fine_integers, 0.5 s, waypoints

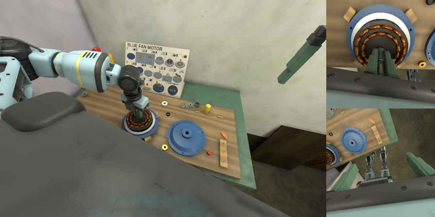R 406 -150 432, 0 0 -100, 0 -100 0, 110. L 364 301 116, -1 1 -100, -2 -100 -1, 14. Base. Camera 116 36 572, 57 29 -77, 46 -89 0
40615,-15010,43221,-31388,23,67,11000,36373,30063,11633,-31344,354,149,1420,0,0,0

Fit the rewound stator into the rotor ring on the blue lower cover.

40538,-15042,43209,-31385,21,66,11000,36449,30166,11130,-31422,357,83,0,-8,-9,-1
